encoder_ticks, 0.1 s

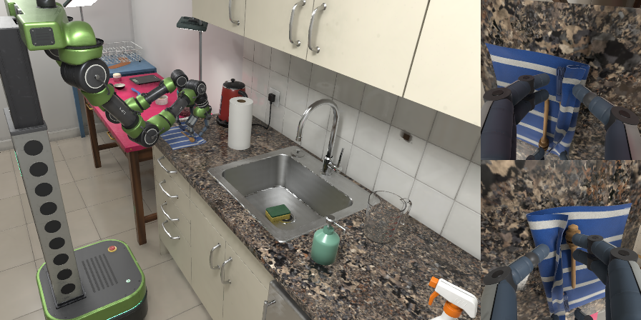R joints -20 30 86 -7 -95 -163, 597 -34 949, -30 -1 -96, -96 -2 30, 29, tips 0 -24 146, 12 23 147, -12 23 146. L joints -11 26 94 -5 -95 -170, 597 124 949, -26 -1 -97, 97 2 -26, 29, tips 0 24 145, 12 -23 147, -12 -23 147. Torso joints 628. Base. Camera -178 -1549 1774, 49 71 -50, 84 -54 5
1819,2393,3029,1963,970,194,29,0,-24,146,12,23,147,-12,23,146,1923,2339,3120,1990,968,119,29,0,24,145,12,-23,147,-12,-23,147,628,0,0,2048

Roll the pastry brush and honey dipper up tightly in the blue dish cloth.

1811,2365,3084,1963,930,198,30,0,-24,145,12,23,146,-12,23,146,1922,2334,3134,1998,909,120,30,0,24,145,12,-24,147,-12,-24,147,628,0,0,2048
